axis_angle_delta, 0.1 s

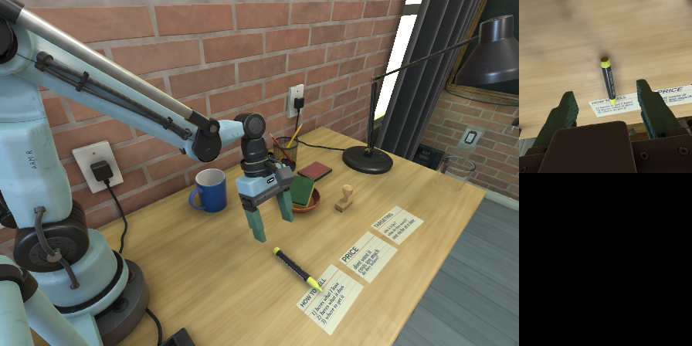R 327 -115 988, 0 -35 -94, 100 1 0, 72. Camera 58 -374 1384, 54 61 -58, 75 -66 0

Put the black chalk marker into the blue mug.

position: 0.1 -0.5 -1.4; rotation: 0.27 -0.49 -0.83 0.1; gripper: 4.0
